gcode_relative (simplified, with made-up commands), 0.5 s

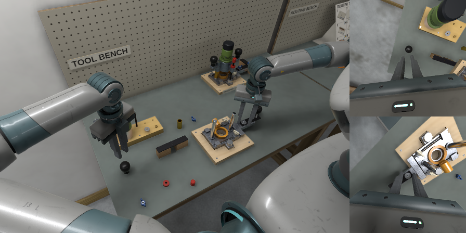R 475 -278 56, -1 1 -100, 73 68 0, 32. L 509 247 147, 0 1 -100, 45 -89 -1, 20. Base. Camera 38 309 761, 61 -34 -71, -49 -87 0

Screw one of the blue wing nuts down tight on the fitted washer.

T1 G91 G1 X31.8 Y33.3 Z40.2 A0.2 B-0.4 C7.2 S32.2
